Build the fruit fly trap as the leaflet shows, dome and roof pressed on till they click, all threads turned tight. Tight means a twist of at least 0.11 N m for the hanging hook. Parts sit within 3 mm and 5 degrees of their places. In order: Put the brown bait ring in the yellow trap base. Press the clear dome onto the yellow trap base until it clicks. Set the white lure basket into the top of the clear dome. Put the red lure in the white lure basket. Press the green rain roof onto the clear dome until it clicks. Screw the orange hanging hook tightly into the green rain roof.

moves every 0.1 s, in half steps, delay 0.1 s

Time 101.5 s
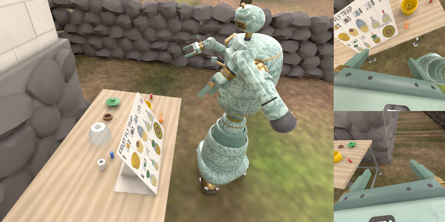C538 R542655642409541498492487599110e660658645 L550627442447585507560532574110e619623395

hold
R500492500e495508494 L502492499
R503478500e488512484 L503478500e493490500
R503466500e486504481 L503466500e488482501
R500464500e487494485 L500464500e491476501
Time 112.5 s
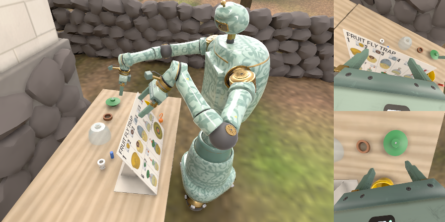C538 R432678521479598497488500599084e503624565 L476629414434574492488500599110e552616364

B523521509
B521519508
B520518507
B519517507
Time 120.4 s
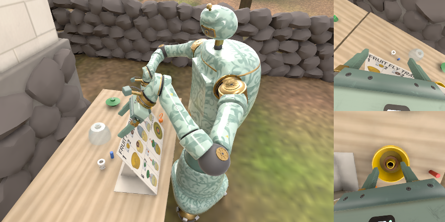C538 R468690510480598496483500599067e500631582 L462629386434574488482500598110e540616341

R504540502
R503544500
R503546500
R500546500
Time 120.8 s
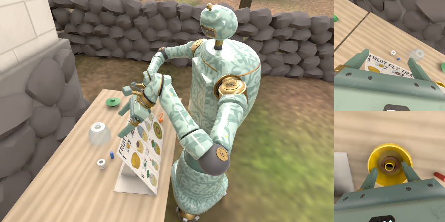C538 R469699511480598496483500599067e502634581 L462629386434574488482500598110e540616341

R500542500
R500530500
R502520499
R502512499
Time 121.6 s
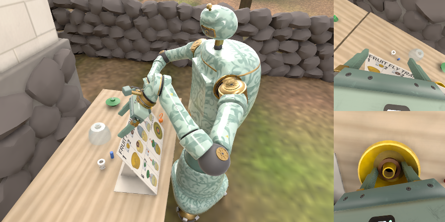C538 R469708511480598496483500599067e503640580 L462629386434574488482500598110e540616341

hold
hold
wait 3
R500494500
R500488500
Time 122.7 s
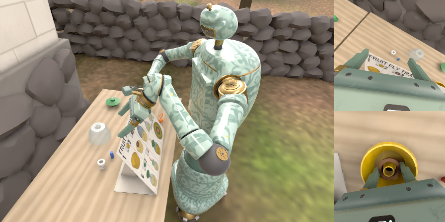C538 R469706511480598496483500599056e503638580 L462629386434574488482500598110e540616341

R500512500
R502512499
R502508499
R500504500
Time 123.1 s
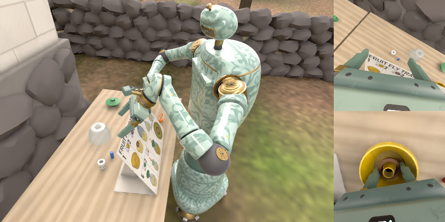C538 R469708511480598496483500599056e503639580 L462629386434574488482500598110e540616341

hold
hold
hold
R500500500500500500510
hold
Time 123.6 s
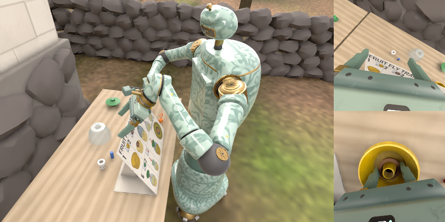C538 R468708511480598496483500599056e503639580 L462629386434574488482500598110e540616341

hold
hold
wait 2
R501488502
R501476502
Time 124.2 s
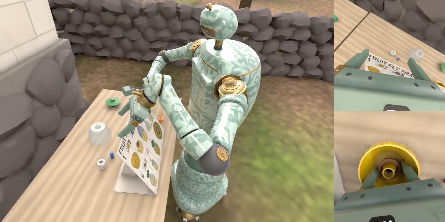C538 R468708511480598496483500599066e503640580 L462629386434574488482500598110e540616341

R500458500
R500442500
R495426496500498503500
R488416494499494506500
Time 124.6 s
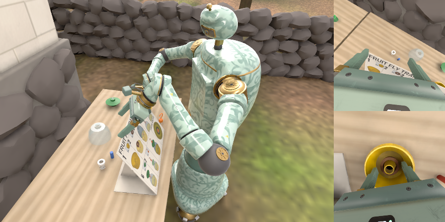C538 R468700511480598496483500599066e502636581 L462629386434574488482500598110e540616341

R477412485496492508500
R465416476495490511492
R455434461497488512500
R445452448497486512500
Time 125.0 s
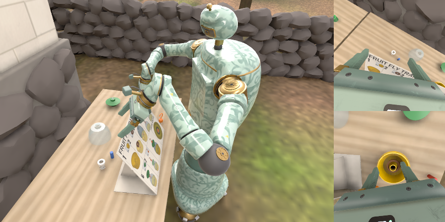C538 R464682508474596492478502598058e499628581 L462629386434574488482500598110e540616341

R435470433495486513500
R429484425493486515500
R427490422493486515500
R426492420493488515500
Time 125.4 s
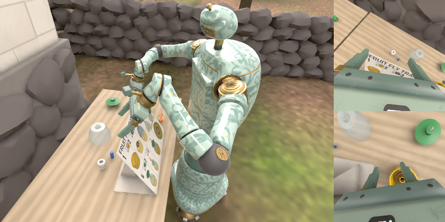C538 R450675494467593486468502595058e491628571 L462629386434574488482500598110e540616341

R426492420493488515500
R427494419494486516500
R427496419494486516500
R429498418493486515500
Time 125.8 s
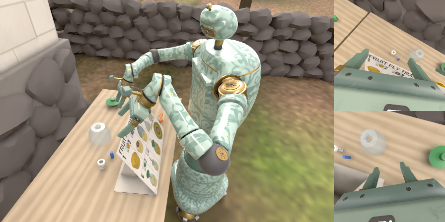C538 R435673477460589479459502591058e485630556 L462629386434574488482500598110e540616341

R432504419493486515500
R434510419493486517500
R443514428494488516500
R453516438495490513500
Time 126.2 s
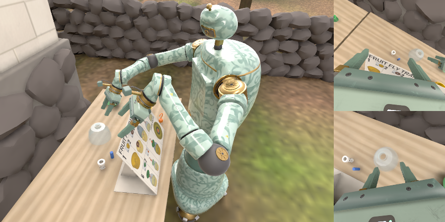C538 R420674460454584471449502586058e482632539 L462629386434574488482500598110e540616341

R466512456497494510500
R479508471497496507500
R490504485
R495504494
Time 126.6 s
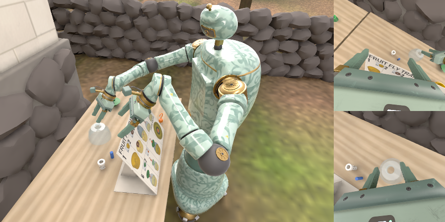C538 R412677450450580467445500583058e482632527 L462629386434574488482500598110e540616341

hold
hold
hold
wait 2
R501508502
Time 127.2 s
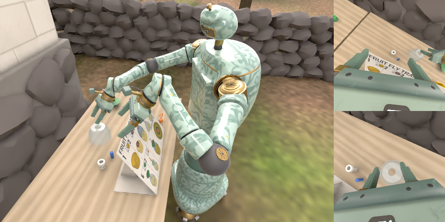C538 R412677449450579466444500583058e482632526 L462629386434574488482500598110e540616341

R505520504
R506536505
R505544504
R504542502
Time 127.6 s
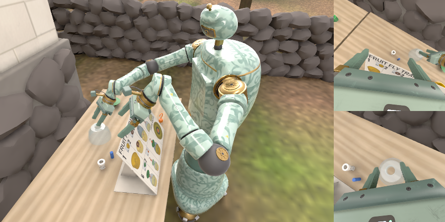C538 R412683450450580466444500583058e483634526 L462629386434574488482500598110e540616341

R503532500
R503518500
R501510502
R501502502502500499500
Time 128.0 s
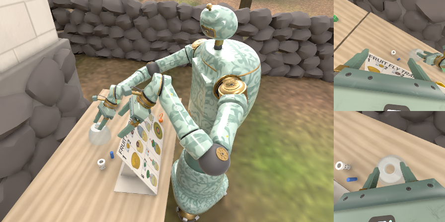C538 R413689450450579466444500583058e484638526 L462629386434574488482500598110e540616341

R500500500
R500498500
R501498502500500500472
R501498502
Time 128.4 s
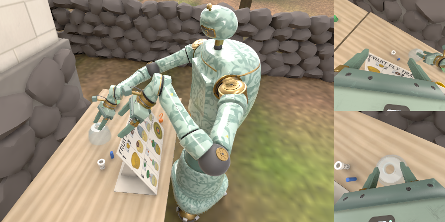C538 R413689450450580467444500583057e484638525 L462629386434574488482500598110e540616341

hold
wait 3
R502492503
R507482507
R518470522498498501500
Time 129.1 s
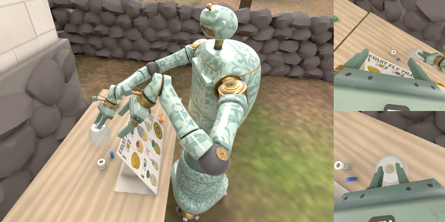C538 R413689450450580467444500583034e484638526 L462629386434574488482500598110e540616341

R531464537498496501500
R545462556499494498500
R555462569500494497500
R562464576500492500500
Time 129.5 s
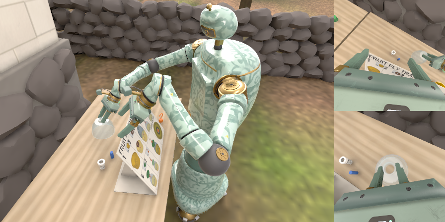C538 R419682457450580465442500582034e484637538 L462629386434574488482500598110e540616341

R564466579500492500500
R566466581502492499500
R566468581500492497500
R567472580499492498500
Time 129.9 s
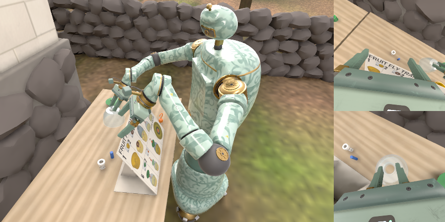C538 R430675472452579463439500579034e488635560 L462629386434574488482500598110e540616341

R569476579500492500500
R573484578502492499500
R578492577500490497500
R579500576499490498500
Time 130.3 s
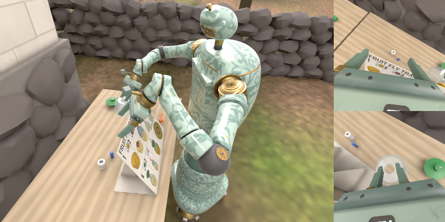C538 R446669490454579460434500575034e498630579 L462629386434574488482500598110e540616341

R577504573500492500500
R569504566500494500500
R560502556500494500500
R545502539
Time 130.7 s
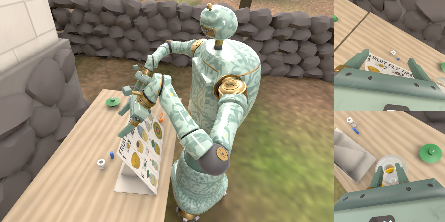C538 R461670506456579457430500571034e514625595 L462629387434574488482500598110e540616341

R531502527500496497500
R516500516
R507500507
hold
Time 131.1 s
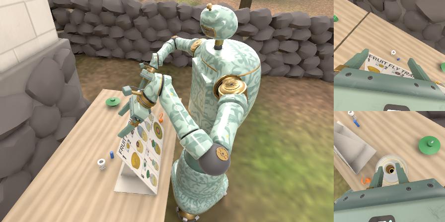C538 R468670512458580456428501569034e522621601 L462629386434574488482500598110e540616341

hold
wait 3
R500502500
R500504497
R501508494
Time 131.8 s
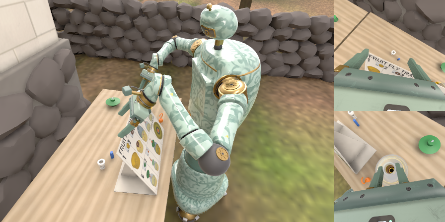C538 R468670512459580456428501569034e522621601 L462629386434574488482500598110e540616341

R501508494
R499508496
R499508496
R501508494
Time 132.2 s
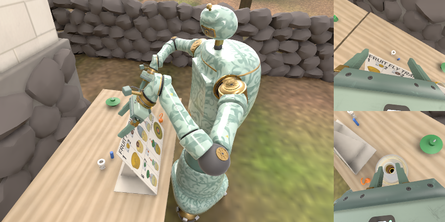C538 R468673511459580456428501569034e521622601 L462629386434574488482500598110e540616341

R500508497
R500508500
R501508502
R503508500
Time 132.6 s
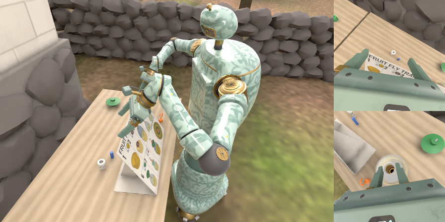C538 R468675510459580456428501569034e521623600 L462629386434574488482500598110e540616341

R502508499
R500508500
R500506500
R501506502
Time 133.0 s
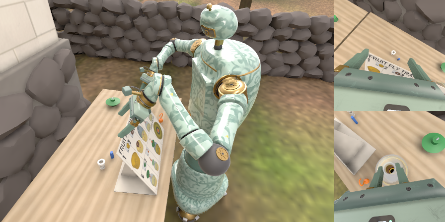C538 R468676510458580456428500569034e521624600 L462629386434574488482500598110e540616341

hold
R500500500500500500500
hold
hold
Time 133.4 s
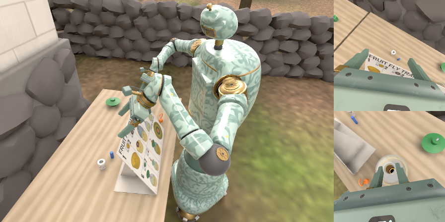C538 R468676510458580456428500569034e521624600 L462629386434574488482500598110e540616341

R501500502
hold
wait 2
R500504500
R499508498
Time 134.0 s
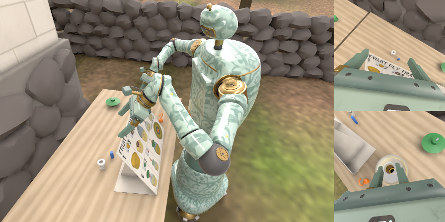C538 R468676510458580456428500569034e521624600 L462629386434574488482500598110e540616341

R499512498
R499518498
R498522497
R498526497
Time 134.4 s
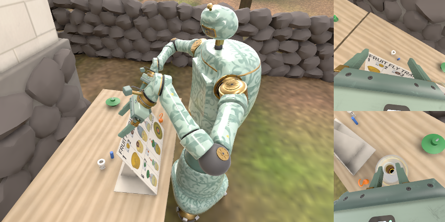C538 R468677510457579456428499569034e521625600 L462629386434574488482500598110e540616341

R495528496
R495532496
R494538495
R498502501500500497500
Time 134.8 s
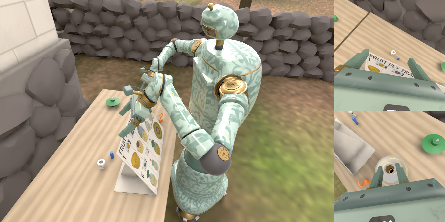C538 R468677510457578455428499569034e521625600 L463629387434574488482500598110e540616341

R496502501500500500500
R493502497
hold
hold
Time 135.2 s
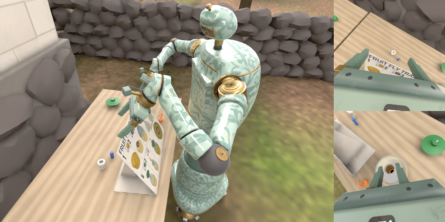C538 R467677510457578455427499569034e521625600 L462629386434574488482500598110e540617341

hold
R502500499
R503496500
R503492500
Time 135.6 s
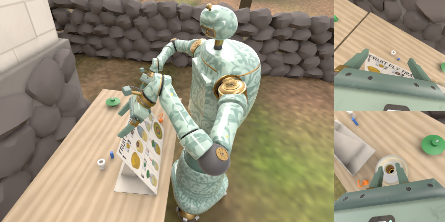C538 R467677510456578455428499569034e521625600 L462629386434574488482500598110e540616341

R500490500
hold
hold
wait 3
R501502502
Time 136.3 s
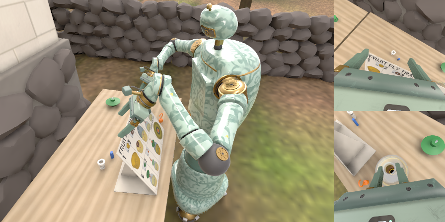C538 R467676510457578455428499569034e521624600 L462629386434574488482500598110e540616341

R501506502500500500520
hold
hold
R502500499
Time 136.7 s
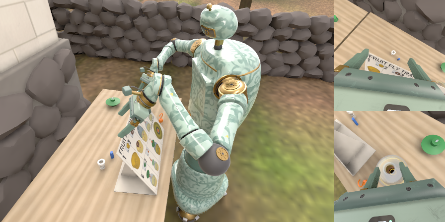C538 R467677510457578455428499569054e521625600 L462629386434574488482500598110e540616341

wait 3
R500492500
R494482499500500500504
R480478497
R463482492
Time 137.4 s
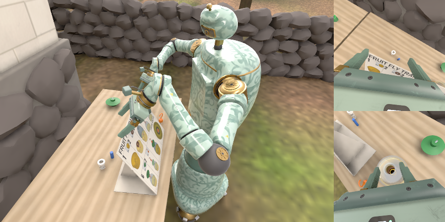C538 R467675510457578455428499569058e521624600 L462629386434574488482500598110e540616341

R438490485500502500500
R420500481500504500500
R418508482502504499500
R427510484
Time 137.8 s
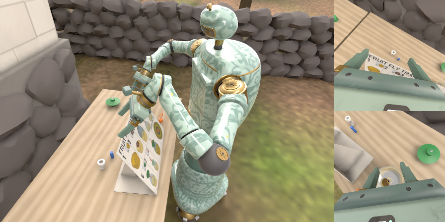C538 R455673507456578456428499570058e514626595 L462629386434574488482500598110e540616341

R446508487500502500500
R465506493
R483502497
hold
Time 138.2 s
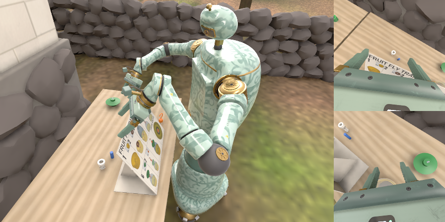C538 R443675504456579457429500571058e507629589 L462629386434574488482500598110e540616341

hold
hold
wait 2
R501502502
hold
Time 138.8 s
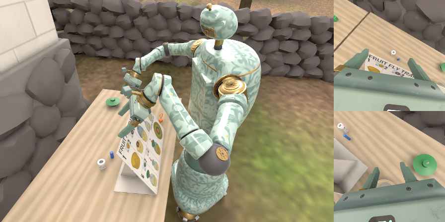C538 R442675504456579457429500571058e506629588 L462629386434574488482500598110e540616341

hold
hold
B501501503
B504503513
B509506528
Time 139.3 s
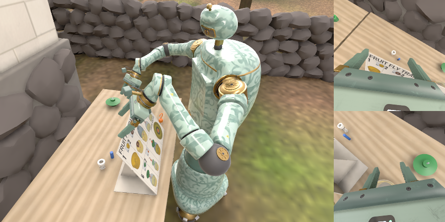C538 R442675503456579456429500570058e506629588 L462629386434574488482500598110e540616341

B513509542
B517512554
B519515564
R502498499 B521517571
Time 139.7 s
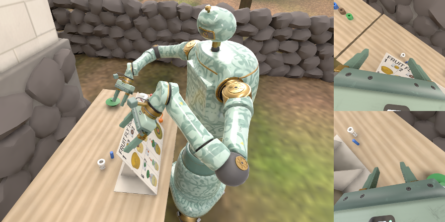C538 R434675480463579451420500560058e489629575 L470629366436574479469500595110e551616333

B522518574
B523517574
B522516571
B520515565
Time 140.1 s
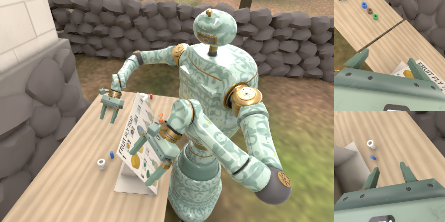C538 R428675440474579444409500542058e462629545 L487629336442574466449500586110e573616322

B516513555
B513511544
B509507530
B505503515
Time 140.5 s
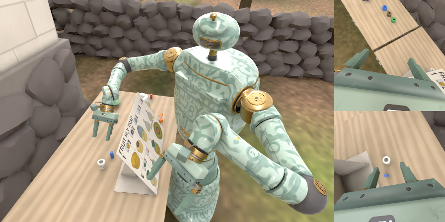C538 R429675411483579441404499528058e445629518 L504629317448574458437500577110e593616316

hold
hold
hold
hold
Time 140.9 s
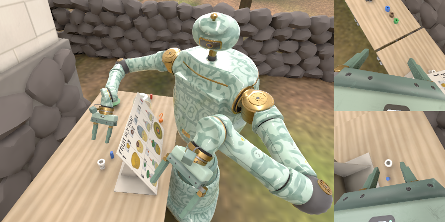C538 R429675408484579441403500526058e443629513 L506629316449574457436500576110e596616316

hold
hold
R501506494500502500500
R500516486500504500500
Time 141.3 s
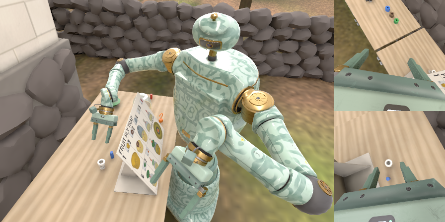C538 R429675408483579441404500526058e443629513 L506629316449574457436500576110e596616316

R499532474502506499500
R498542467502508499500
R499544461502510499500
R499542464500508500500
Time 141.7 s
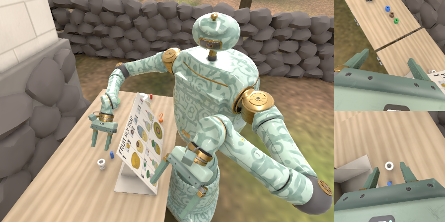C538 R429683402481580442405500531058e443633507 L506629316449574457435500576110e596616316

R500532473500506500500
R501518484
R500508493
R500504497
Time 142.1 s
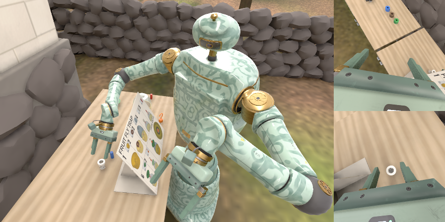C538 R429689397480580443406500534058e443638501 L506629316449574457435500576110e596616316

hold
hold
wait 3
R500510500
R501520502
